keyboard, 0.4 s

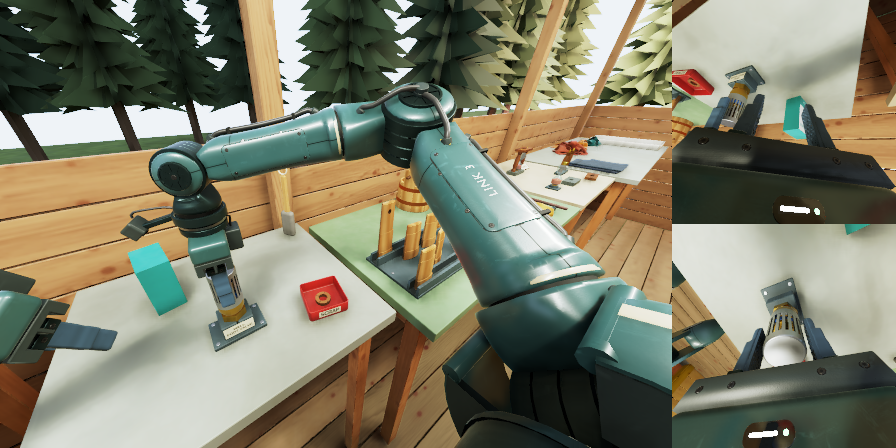R -194 295 295, 1 100 0, -48 1 88, 53. L -297 244 162, 0 88 48, -100 0 0, 53. Base. Camera 1199, 0 50 87, 100 0 0

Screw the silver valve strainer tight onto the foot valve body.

R> q47
